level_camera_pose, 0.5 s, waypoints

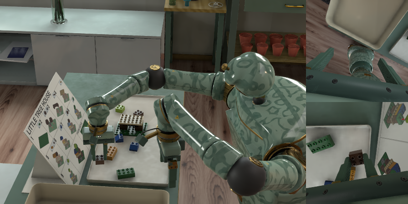R -191 1147 1503, -1 100 0, -99 -1 -13, 30. L 48 943 1171, 0 100 0, -18 0 98, 110. Base. Camera 2002, 0 52 86, 100 -1 0
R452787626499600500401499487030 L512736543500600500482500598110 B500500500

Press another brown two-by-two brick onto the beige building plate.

R466779673500600500400500503000
